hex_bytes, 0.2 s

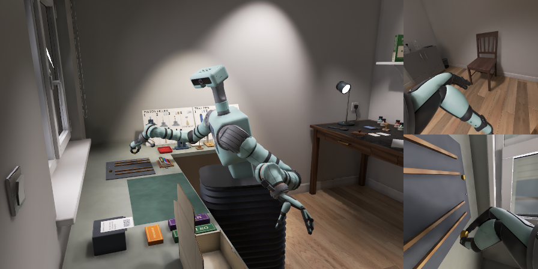R -452 574 1878, -23 82 53, -93 -1 -38, 5, tips 13 26 104, 13 50 105, 6 37 54. L 284 533 865, -18 82 -54, -94 2 34, 81, tips 13 10 103, 18 -89 104, 3 -90 105. Base. Camera 649, -1 24 97, 100 2 0

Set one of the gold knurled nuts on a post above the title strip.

8AC5C6798820818833FFF800800800800800800800800800800800800800800800000800800800800800800800800800800800800
